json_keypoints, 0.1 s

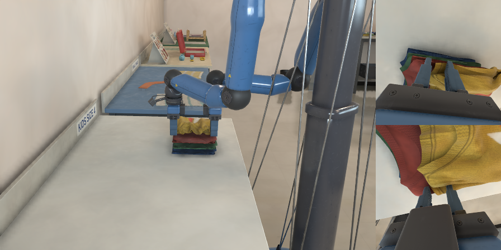R 338 102 77, 9 -8 -99, 79 -60 12, 34. L 441 232 77, 10 -7 -99, 79 -60 12, 31. Base. Camera -807 1113 605, 75 -58 -31, -60 -80 2
{"right": {"points": [327.8, 111.3, 196.6, 317.1, 118.4, 74.3, 359.9, 85.9, 80.6]}, "left": {"points": [429.6, 241.0, 196.4, 461.2, 217.1, 80.3, 420.9, 247.4, 74.2]}, "base": [0.0, 0.0, 0.000]}

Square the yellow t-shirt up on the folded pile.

{"right": {"points": [329.6, 110.1, 196.4, 323.6, 113.5, 74.8, 356.8, 88.2, 79.7]}, "left": {"points": [430.1, 240.5, 195.6, 458.4, 219.1, 79.0, 424.3, 244.6, 74.0]}, "base": [-0.1, 0.0, 0.000]}
